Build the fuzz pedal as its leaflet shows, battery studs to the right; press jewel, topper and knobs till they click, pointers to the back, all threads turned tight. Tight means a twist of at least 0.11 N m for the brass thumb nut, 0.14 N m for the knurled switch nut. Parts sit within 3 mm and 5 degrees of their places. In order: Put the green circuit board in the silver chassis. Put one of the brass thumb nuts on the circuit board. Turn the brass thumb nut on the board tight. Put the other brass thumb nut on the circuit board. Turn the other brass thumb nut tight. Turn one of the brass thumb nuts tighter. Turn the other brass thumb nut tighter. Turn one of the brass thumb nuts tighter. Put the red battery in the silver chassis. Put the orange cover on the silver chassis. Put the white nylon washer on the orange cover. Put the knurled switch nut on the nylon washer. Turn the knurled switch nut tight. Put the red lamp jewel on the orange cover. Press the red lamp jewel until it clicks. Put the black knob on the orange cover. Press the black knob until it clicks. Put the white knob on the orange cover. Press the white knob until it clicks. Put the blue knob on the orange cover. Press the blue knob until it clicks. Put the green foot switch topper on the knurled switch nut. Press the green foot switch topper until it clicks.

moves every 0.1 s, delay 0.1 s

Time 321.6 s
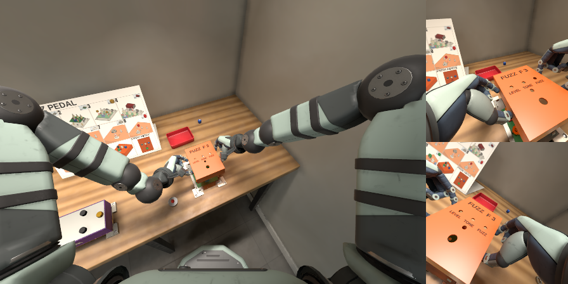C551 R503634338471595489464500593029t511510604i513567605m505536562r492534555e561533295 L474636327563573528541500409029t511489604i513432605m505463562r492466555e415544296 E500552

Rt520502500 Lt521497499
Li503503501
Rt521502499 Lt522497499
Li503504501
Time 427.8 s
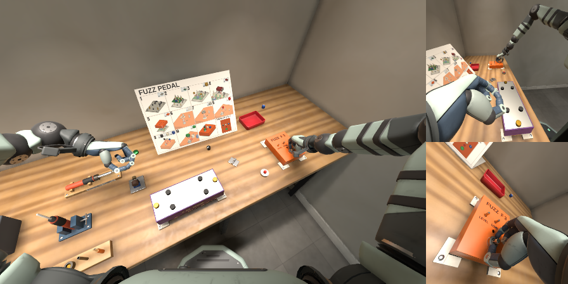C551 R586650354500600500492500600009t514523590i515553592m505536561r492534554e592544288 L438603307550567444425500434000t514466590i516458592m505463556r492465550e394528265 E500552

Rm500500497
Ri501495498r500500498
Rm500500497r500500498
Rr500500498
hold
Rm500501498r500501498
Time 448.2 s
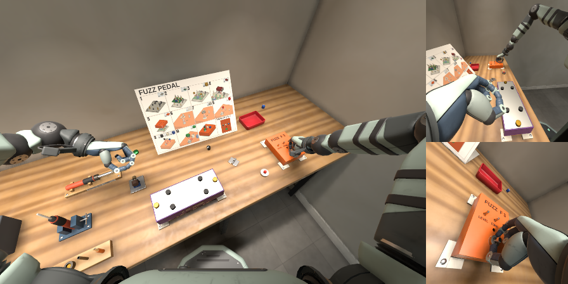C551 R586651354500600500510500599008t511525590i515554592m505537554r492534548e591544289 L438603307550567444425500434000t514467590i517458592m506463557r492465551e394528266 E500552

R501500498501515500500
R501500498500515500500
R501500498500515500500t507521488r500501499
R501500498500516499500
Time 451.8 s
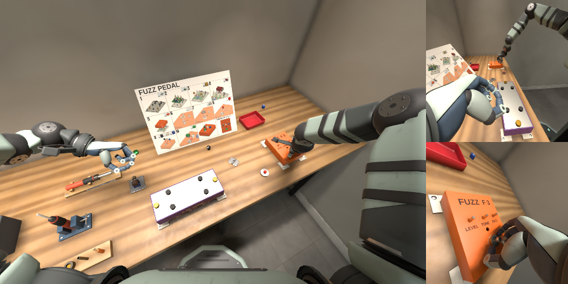C551 R587651353500600500564500576015t514520591i514559592m505536562r492534555e579545296 L438603307550567444425500434000t514467590i517458592m506463557r492465551e394528265 E500552

R500491499
R500488499
R499482498
R496478495
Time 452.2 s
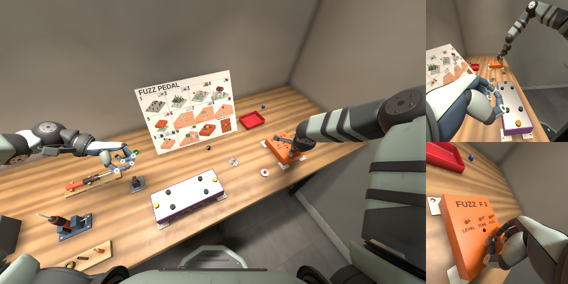C551 R587646353500600500564500576015t514520591i514559592m505536562r492534555e579541294 L438603307550567444425500434000t514467590i517458592m506463557r492465551e394528265 E500552

R484479487
R471484478
R465492473500501500500
R461499471
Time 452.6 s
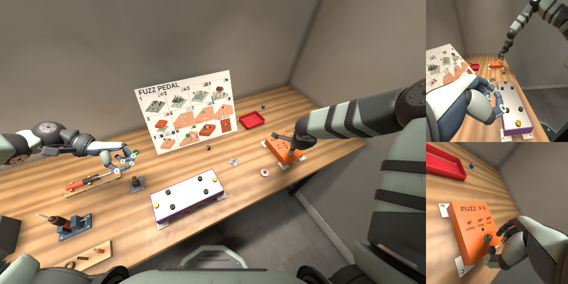C551 R578639347500600500564500576015t514520591i514559592m505536562r492534555e574533291 L438603307550567444425500434000t514467590i517458592m506463557r492465551e394528266 E500552

R461504470
R463507471500501501500
R468512475e475508511
R475515480
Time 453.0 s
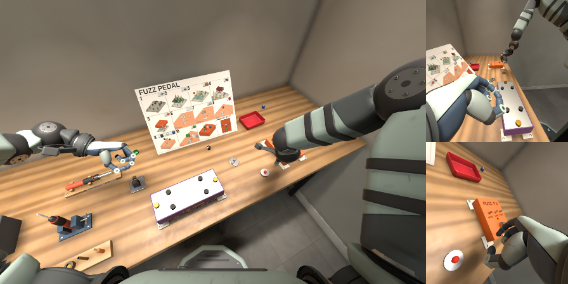C551 R560642333500600500566500576015t514520591i514559592m505536562r492534555e563533295 L438603307550567444425500434000t514467590i517458592m506463557r492465551e394528266 E500552

R483514486
R489511490
hold
R499501498
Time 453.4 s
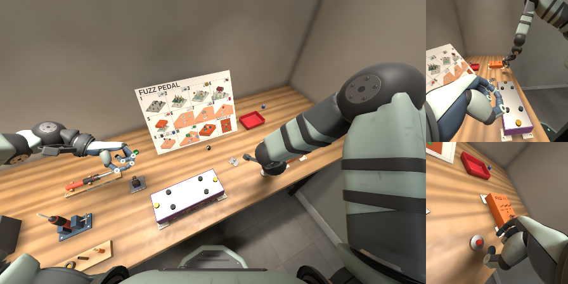C551 R554646329500600500566500575015t514520591i514559592m505536562r492534555e557537298 L438603307550567444425500434000t514467590i517458592m506463557r492465551e394528265 E500552

hold
hold
R502509502t501501500i500498500
R503518506t501502500i500497499
R503521506t501509497i501491496m500500498r500500498
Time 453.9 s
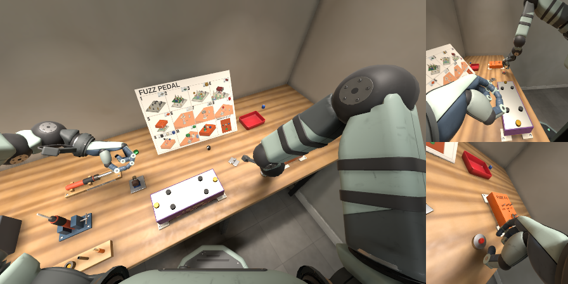C551 R554649330500600500566500575014t514520591i514558592m505536562r492534555e557540300 L438603307550567444425500434000t514467590i517458592m506463557r492465551e394528266 E500552

R503521504500500499500t500501500i500499500m500501500r499500500
R502518502t500505498i501495498m500500499r500500499
R501514500t500497501i499504501m500500501r500500501
R500508498i499503501m500500501
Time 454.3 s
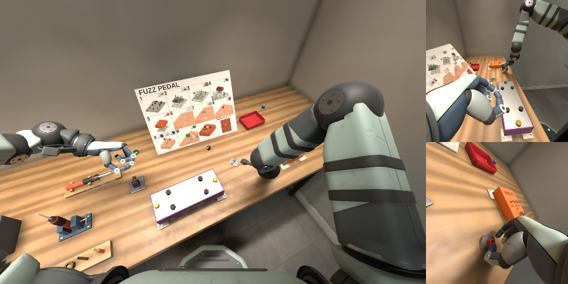C551 R555658332501600499566500575006t514526589i515553590m505536561r492534555e555547303 L438603307550567444425500434000t514467590i517458592m506463557r492465551e394528265 E500552

hold
R501500499i500501501
hold
Rt500501500i500498500
Rt500505500i500495500
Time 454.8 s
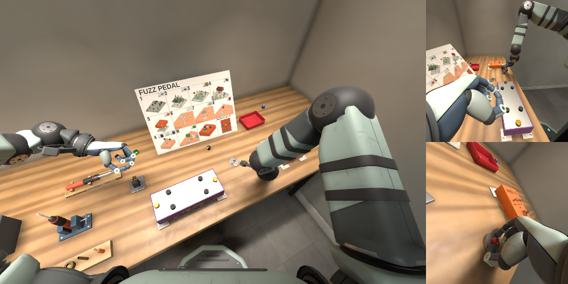C551 R555659332500600500566500575011t514523590i514556592m505537562r492534555e555548303 L438603307550567444425500434000t514467590i517458592m506463557r492465551e394528265 E500552

hold
Ri501495500
Ri501495500
Rt500501500i501495500
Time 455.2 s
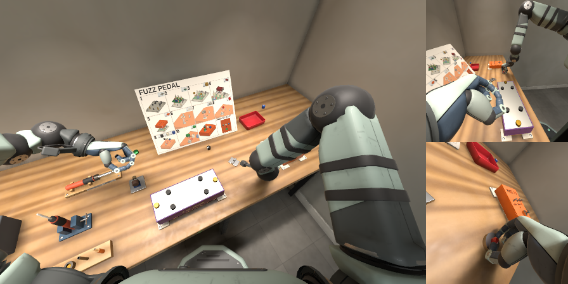C551 R555659332500600500566500575004t515527590i515550592m505537562r492534555e555548303 L438603307550567444425500434000t514467590i517458592m506463557r492465551e394528266 E500552

Rt500498500i500499499
Rt500502498i500497497m500500498r500500498
Rt501503498m500500497
Rt501505498i501496498r500500497
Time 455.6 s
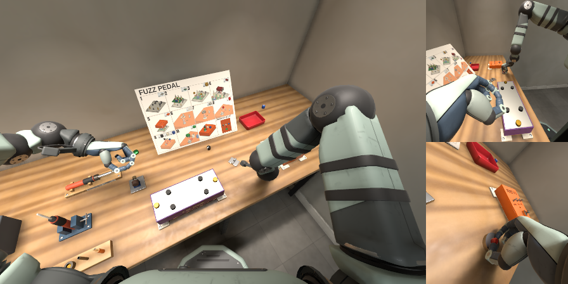C551 R555659332500600500566500575003t514527590i515549591m505537560r492534554e555548303 L438603307550567444425500434000t514467590i517458592m506463557r492465551e394528266 E500552

Rm500500497
Rr500500498
Ri500496499m500500497r500500498
R501499499r500500498
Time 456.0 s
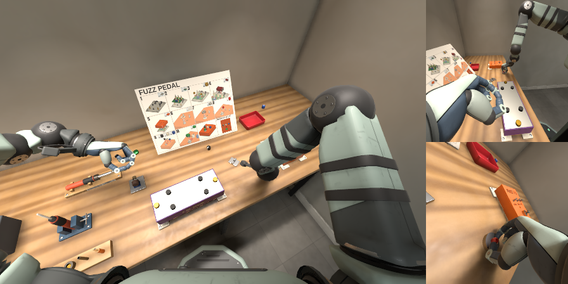C551 R555659332500600500566500575003t515527590i516549591m505537557r492534551e555548303 L438603307550567444425500434000t514467590i517458592m506463557r492465551e394528266 E500552

R501497499
R501494499t501505498i501495498m500500498r500500498
R501491499
R501488499
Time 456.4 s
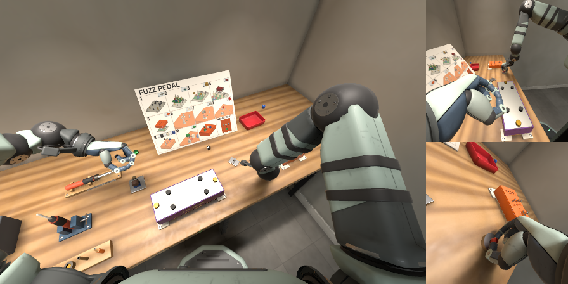C551 R555657332500600500566500575003t515527590i515548592m505537555r492534549e555546303 L438603307550567444425500434000t514467590i517458592m506463557r492465551e394528265 E500552

R502482500m500501498r500501498
R504477502
R514475511500501500500
R524476521500502501500
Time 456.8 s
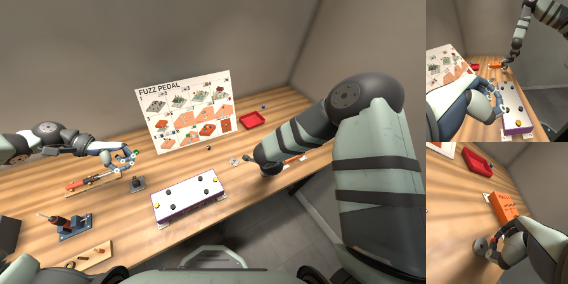C551 R558648334501600500566500575003t515527590i515548592m505538553r492535547e559538299 L438603307550567444425500434000t514467590i517458592m506463557r492465551e394528266 E500552

R532481528500503501500r500501500
R535487530
R535491531500502500500
R535493531501503500500
